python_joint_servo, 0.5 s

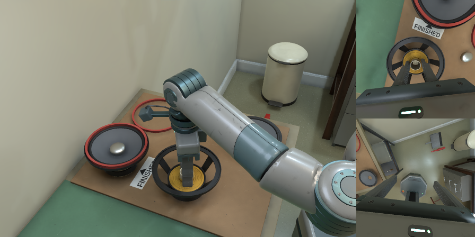R joints 114 12 -84 94 -65 99 -96, 521 31 351, 0 0 -100, 0 -100 0, 128. L joints -30 73 40 101 -103 101 -127, 371 690 59, 0 0 -100, 80 -60 0, 40. Torso joints 653. Base. Camera -43 1068 729, 57 -49 -65, -67 -74 -2
right.servo_j([1.996, 0.213, -1.473, 1.633, -1.140, 1.721, -1.668])
right.gripper.move(0.128)
left.servo_j([-0.526, 1.269, 0.698, 1.763, -1.801, 1.766, -2.224])
left.gripper.move(0.040)
torso.move(0.653)
base.move(0.000, 0.000, 0.000)

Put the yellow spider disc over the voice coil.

right.servo_j([1.996, 0.212, -1.473, 1.631, -1.140, 1.721, -1.668])
left.servo_j([-0.525, 1.271, 0.690, 1.756, -1.800, 1.760, -2.228])
left.gripper.move(0.054)
